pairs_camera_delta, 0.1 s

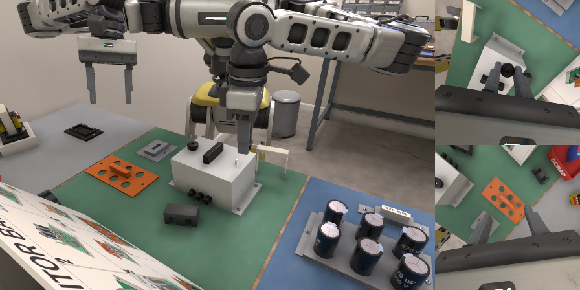R -233 -102 567, -2 98 19, -92 6 -39, 60. L 53 -4 496, 2 84 54, -27 52 -81, 24. Base. Camera 408, -2 -84 -54

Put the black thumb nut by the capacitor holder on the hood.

R: position x=+0 y=+1 z=-1 | L: position x=-12 y=-3 z=+8 rotation rx=+0.5 ry=+0.4 rz=+0.3 grip=-24 | base forward=+0 left=+0 turn_left=+0.0
